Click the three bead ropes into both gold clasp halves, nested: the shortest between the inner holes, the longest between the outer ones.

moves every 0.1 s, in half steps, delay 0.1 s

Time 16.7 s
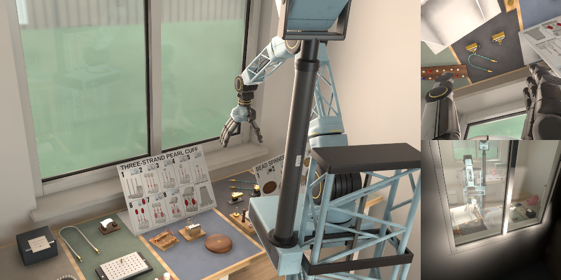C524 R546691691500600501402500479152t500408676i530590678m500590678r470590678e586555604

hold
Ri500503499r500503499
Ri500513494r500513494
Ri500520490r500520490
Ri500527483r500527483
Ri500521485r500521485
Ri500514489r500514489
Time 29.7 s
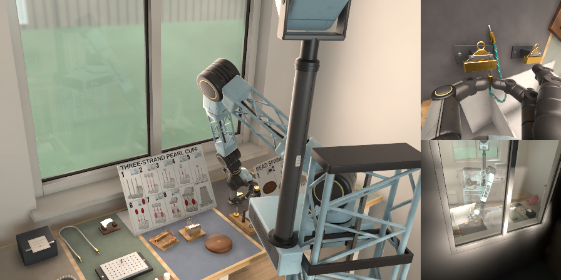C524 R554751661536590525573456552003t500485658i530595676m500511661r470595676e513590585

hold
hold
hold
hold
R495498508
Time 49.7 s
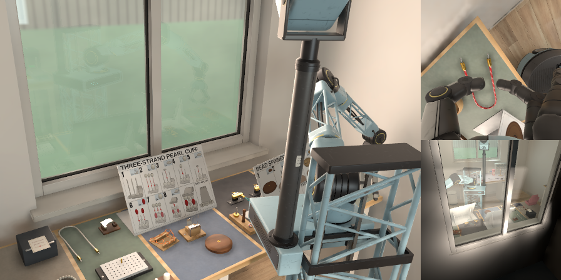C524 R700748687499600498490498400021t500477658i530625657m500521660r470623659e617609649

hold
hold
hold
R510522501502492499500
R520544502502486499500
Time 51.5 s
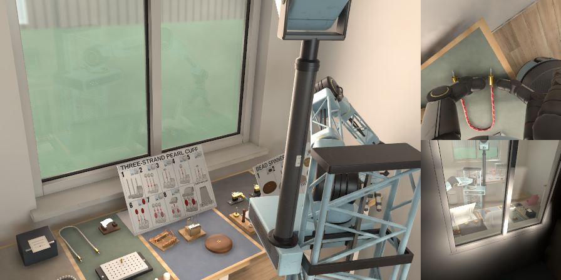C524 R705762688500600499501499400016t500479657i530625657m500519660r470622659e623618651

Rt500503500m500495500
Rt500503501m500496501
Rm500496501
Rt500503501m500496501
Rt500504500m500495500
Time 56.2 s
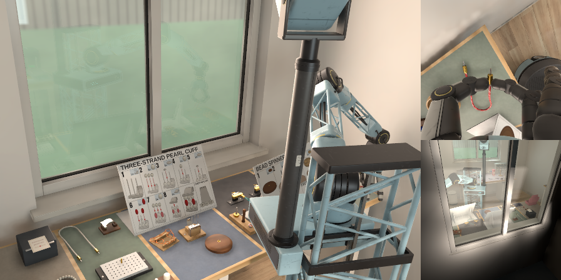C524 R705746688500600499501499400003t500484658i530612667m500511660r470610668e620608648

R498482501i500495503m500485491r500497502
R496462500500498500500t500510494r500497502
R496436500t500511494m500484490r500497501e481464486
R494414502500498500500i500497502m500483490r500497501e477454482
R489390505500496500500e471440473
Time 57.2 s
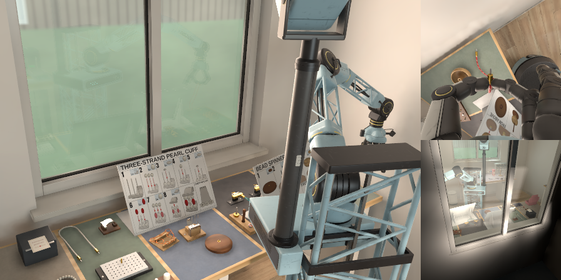C524 R700702690501600499505499400003t500485658i530602673m500511661r470602673e609583635

R478378521498488501500t500514491i500496502r500497501e483456466
R476386525499486503500m500478485r500497501e486462471
R472392530501484502500t500515490i500497501m500477484r500497501
R466394533500484500500
R458396538500484500500i500498501r500498501
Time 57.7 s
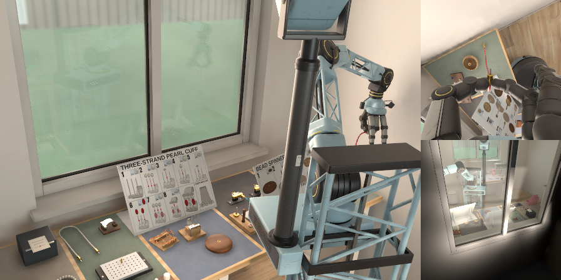C524 R694671696500600500517500401003t500485658i530597675m500511660r470597675e605572627

R452398544501482502500
R447406550499480503500
R440416555498478501500
R430430561500474500500
R421440562501468502500
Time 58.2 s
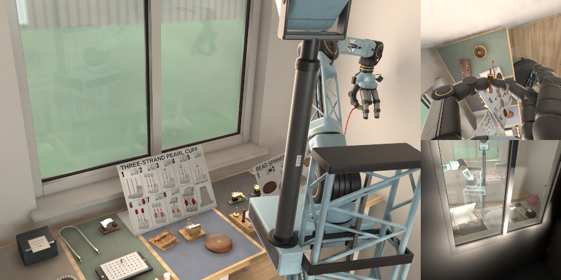C524 R680646709500600499534499406003t500485658i530596676m500511660r470596676e602569623

R412456563501466502500
R406474564501468502500
R396486564501468502500e472520515
R391488560500468500500
R385492554500468500500
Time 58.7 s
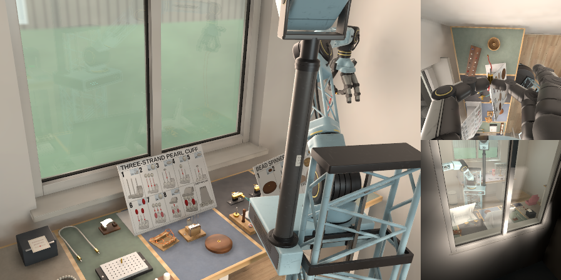C524 R655637726500600500561500420003t500485658i530596676m500511660r470596676e596573626

R381494547501468502500
R376498536501468502500
R375502527501470502500
R370506516501472502500
R372510507501476502500
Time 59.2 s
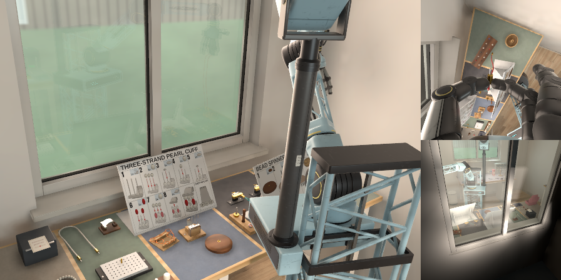C524 R623637736500600500581500441003t500485658i530596676m500511660r470596676e585574626

R369512498501478502500e438496480
R369514491500478500500e433496476
R366518483500478500500
R367518477498478501500
R371518473498480501500
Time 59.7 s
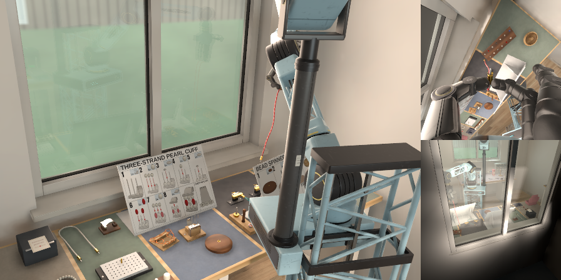C524 R587641735500600500591500459003t500485658i530596676m500511660r470596676e568573619

R372518470501480502500
R373516467501478502500
R377516467500478500500
R381518469500478500500e449504471
R386520470500478500500
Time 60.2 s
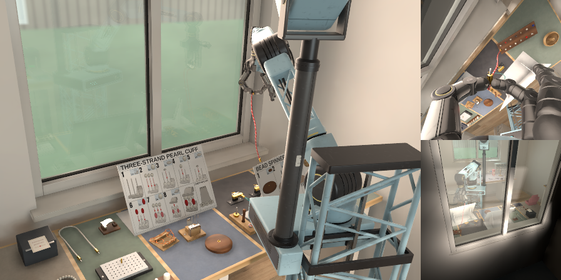C524 R554645727500600500597500478003t500485658i530596676m500511660r470596676e555571610

R394516470500480500500
R403514474498484501500
R412512477498486501500
R422512478499486503500
R433510481501488502500
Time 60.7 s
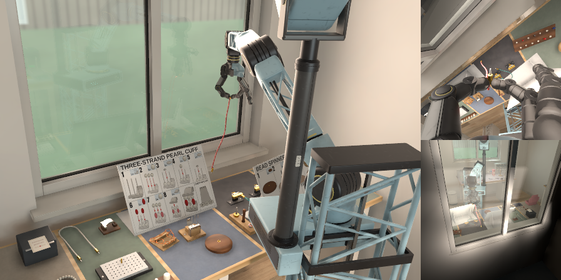C524 R527650720500600500600500494003t500485658i530596676m500511660r470596676e546573605

R445506485500490500500
R452504488500494500500
R463504490501496502500
R481502493
hold
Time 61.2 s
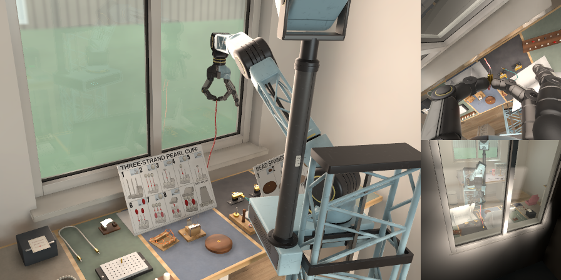C524 R514651716500600500600500501003t500485658i530596676m500511660r470596676e542574603

hold
hold
hold
hold
hold
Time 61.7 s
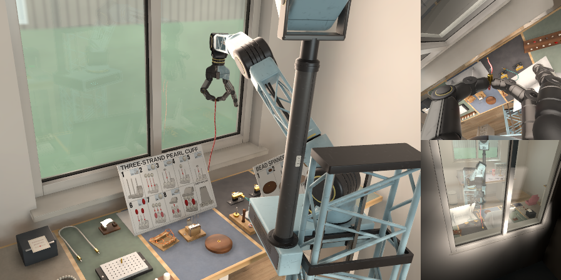C524 R514651716499600500600501501003t500485658i530596676m500511660r470596676e542574603

R500500500499500498500
hold
hold
hold
hold
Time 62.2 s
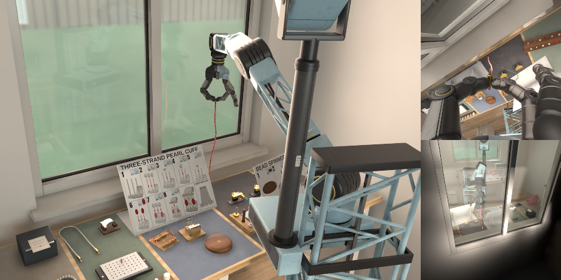C524 R514651716500600500600500501003t500485658i530596676m500511660r470596676e542574604

hold
hold
hold
R503510486500492500500
R508524471500482500500
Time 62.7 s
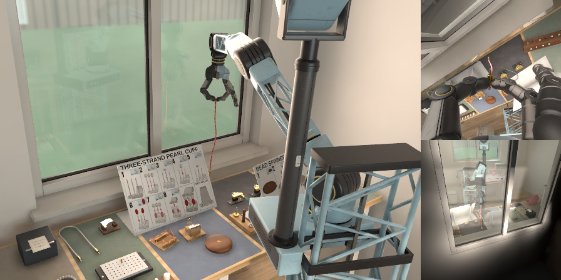C524 R514652716500600500600500501003t500485658i530596676m500511660r470596676e542574603

R512538452502474499500
R516548440501466497500e497462447
R526566425502456496500
R539580419501450494500
R555586425503460493500
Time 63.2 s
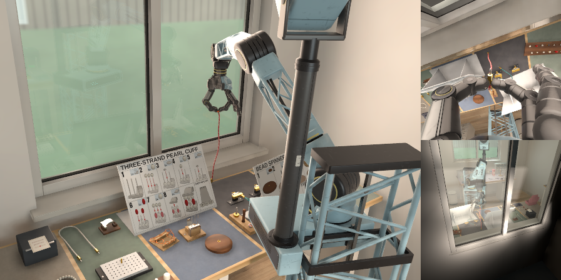C524 R519665701502600501595498532003t500485658i530596676m500511660r470596676e544563590

R569588440503476493500
R580588454504486491500
R587586462504490491500
R590586467505490492500
R590588467505490492500
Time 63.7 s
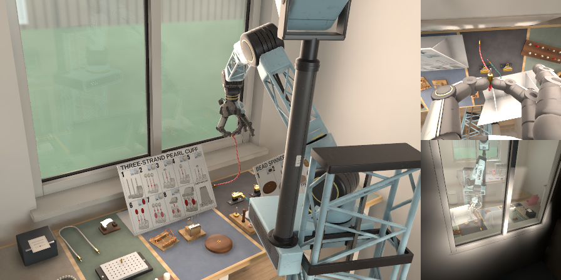C524 R539689687508600505586491550003t500485658i530596676m500510660r470596676e547558586

R590588467505490492500
R585590465506490491500
R573598461509492487500
R554606454511496484500
R527612445514498477500
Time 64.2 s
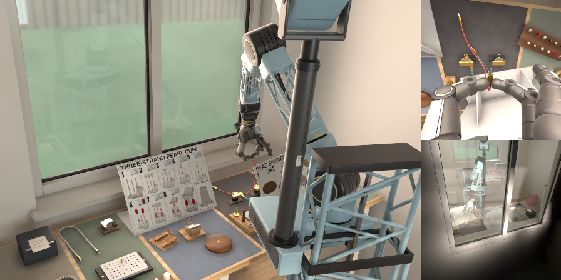C524 R561714678516598511580481557003t500485658i530596676m500511660r470596676e545562590

R506610439519500474500
R479592433519500474500e375578451
R461572427517500478500e385572433
R451560427515500479500e388574417
R445554431513500480500e391580406
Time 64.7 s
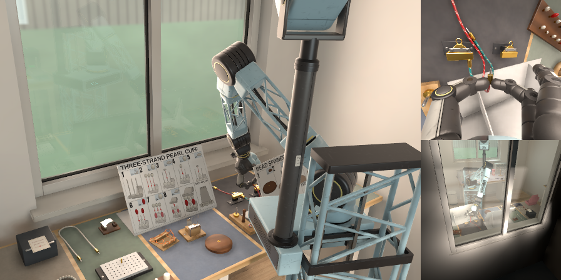C524 R559738661535590525574457553003t500485658i530596676m500511660r470596676e516581578

R447550446513500483500e409576416
R473546477e444560464
R497540507
R509530518
R509520514
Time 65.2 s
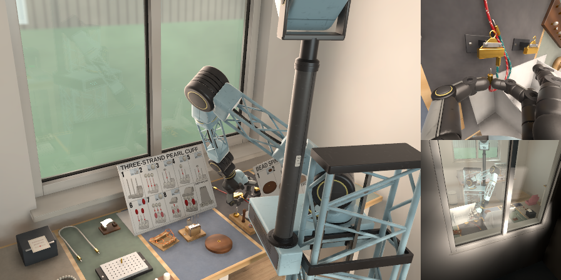C524 R551750654543585531569447549003t500485658i530596676m500510660r470596676e503595571

R502508506
hold
R500500500
hold
hold
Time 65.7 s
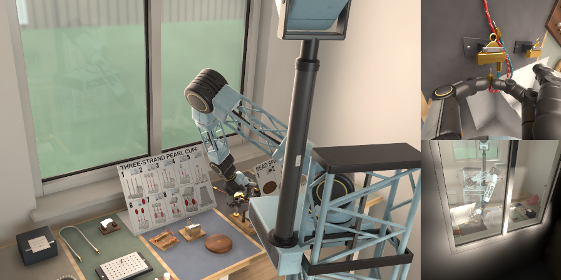C524 R552752655543585531569447550003t500485658i530596676m500510660r470596676e503596572

hold
hold
hold
hold
hold
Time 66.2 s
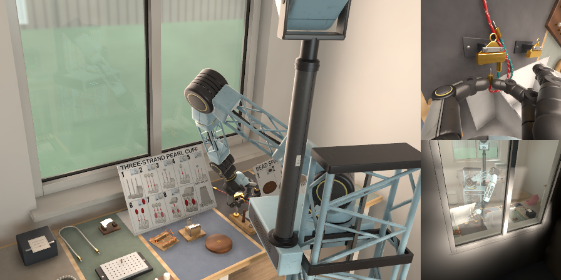C524 R552752655543585531569447550003t500485658i530596676m500510660r470596676e503596572

hold
hold
hold
hold
R501500502
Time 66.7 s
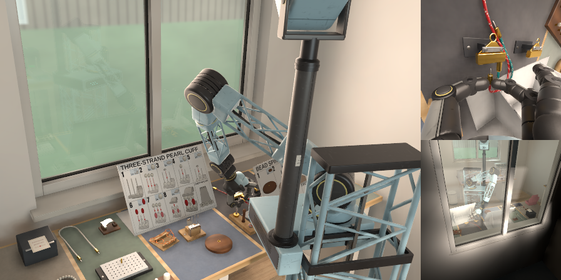C524 R552752655543585531569447550003t500485658i530596676m500510660r470596676e503596572

R497498507
R491496513
R491498513
R492500510
R494500509
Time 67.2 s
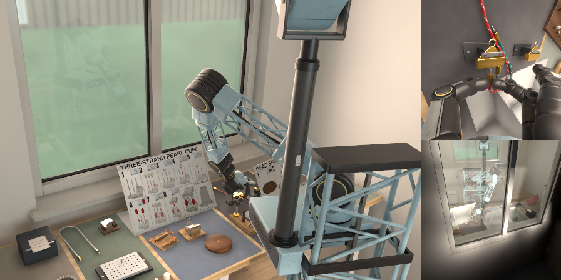C524 R550751657543585531569447550003t500485658i530596676m500510660r470596676e503597573

R494498509
hold
hold
hold
hold
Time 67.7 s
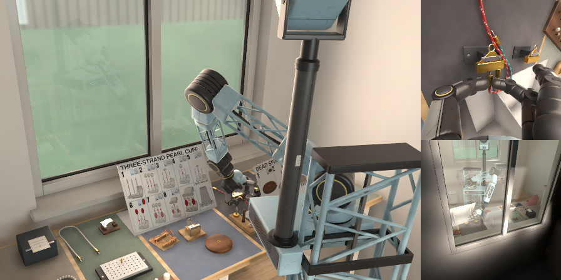C524 R549751658543585530569447550002t500485658i530596676m500510660r470596676e503597574

R494500506
R491500513
R488500515
R490500514
R488498515
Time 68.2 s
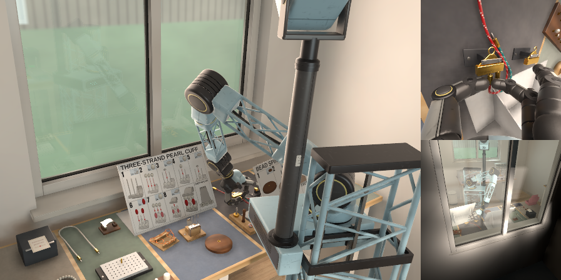C524 R549751660543585530569447550002t500485658i530596676m500510660r470596676e503598574

R488500515
R490500511
hold
hold
hold
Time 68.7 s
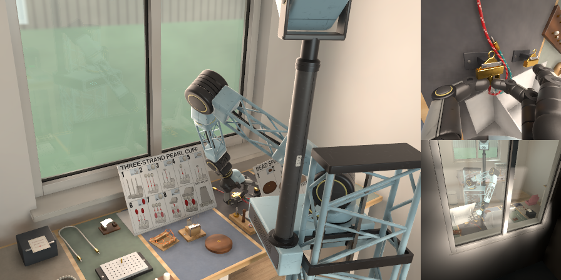C524 R548752661543585530569447550002t500485658i530596676m500510661r470596676e503598575

R498498501
R502498496
hold
R502498496
hold
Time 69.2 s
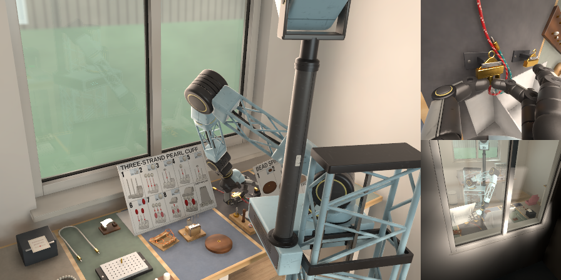C524 R548751661543585531569447550002t500485658i530596676m500510661r470596676e503598574

hold
R501500497
R500500500t500512492i500499500m500482489r500499500
Rt500504498m500494497
Rt500499500i500501500m500500501r500501500
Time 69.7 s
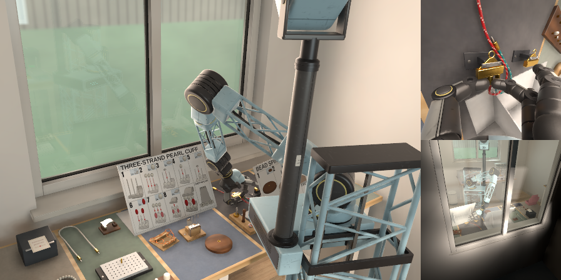C524 R548751661543585531569447549002t500485658i530595676m500511661r470595676e503598574

Ri500501500m500501500r500501500
R500500500t500499500
Rt500498500m500502500
Rt500496500m500504500
Rt500495500i500509495m500507500r500509495
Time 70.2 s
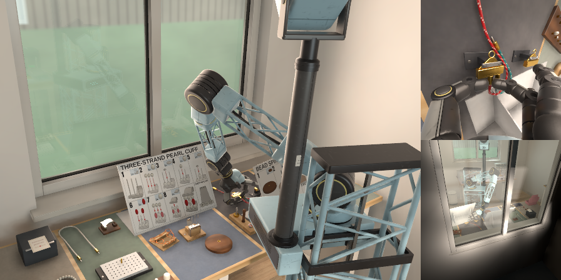C524 R548751661543585531569447550007t500483658i530596676m500513661r470596676e503598574

Rt500497499i500517491m500505499r500517490
Ri500517490r500520488
Ri500516489r500518488
Rt500501500i500513490r500512491
Ri500510492r500507494
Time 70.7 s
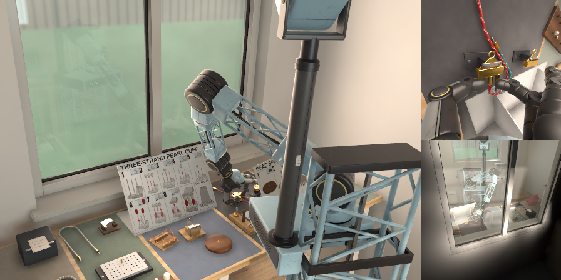C524 R548751661543585531569447550015t500480657i530619662m500518660r470620661e503598574

hold
Rr500502498
R499496498t500498500m500502500
R494484494t500496500i500501499m500503500r500501499
R487470487
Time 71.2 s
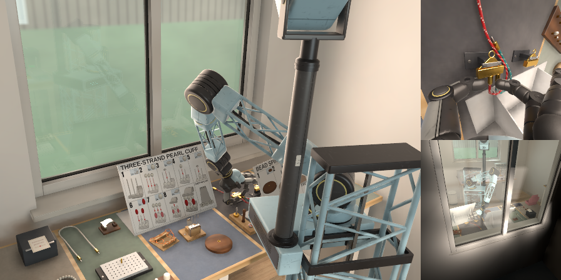C524 R547750660543585531569447550017t500479658i530624657m500519660r470624657e503597573

R478452476498498501500
R469438465498494504500
R460424452492484510500e544410446
R454416442486474516500e562394442
R449412435483470518500e574392441
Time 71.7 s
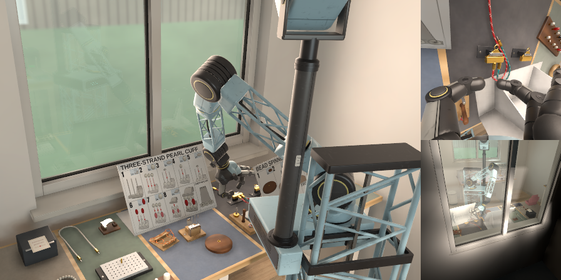C524 R538733650533589531566455560021t500477658i530625657m500521660r470624657e512578560

R445414431480468517500e580400443
R439422430479464516500e587408454
R436434429481460515500e592416473
R428450427483450511500e587430485
R421464424487436506500
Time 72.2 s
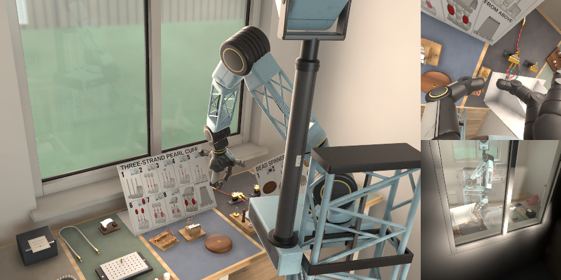C524 R521715631512596524544474586021t500477658i530625657m500521660r470624657e534554549

R415476421488428503500
R412482421488426503500
R410486422487428501500
R409486423488428500500
R406488422488426500500
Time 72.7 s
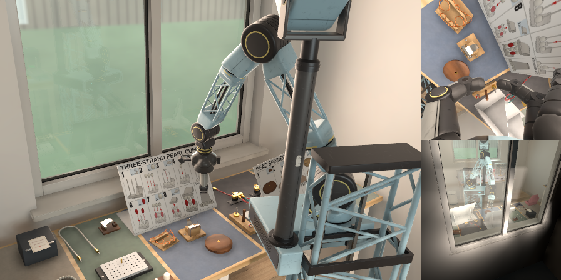C524 R497710610498599517481483597021t500477658i530625657m500521660r470624657e545547549

R407490424487426499500
R403494429488428496500
R401500433490428495500
R398506437490428495500
R397510442492426495500
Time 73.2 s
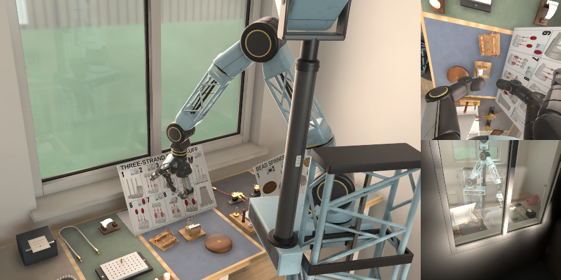C524 R472709591495600505424493564021t500477658i530625657m500521660r470624657e541550554

R394516449496426498500
R392522450497428499500
R391528455497428499500
R388532462497426499500
R385536464498426501500
